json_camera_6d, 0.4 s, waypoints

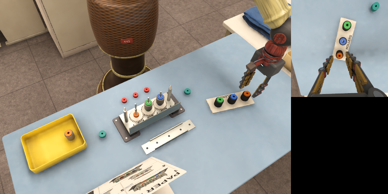R 416 -35 912, 0 57 82, -51 -71 49, 46. Base. Camera 817, 0 -57 -82
{"arm": {"position": [0.416, -0.035, 0.912], "rotation": [-0.863, 0.418, -0.284, -0.505, -0.711, 0.489], "gripper": 0.046}, "base": [0.000, 0.000, 0.000]}

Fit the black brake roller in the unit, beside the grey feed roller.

{"arm": {"position": [0.416, -0.016, 0.939], "rotation": [-0.863, 0.415, -0.289, -0.505, -0.709, 0.492], "gripper": 0.024}, "base": [0.000, 0.000, 0.000]}
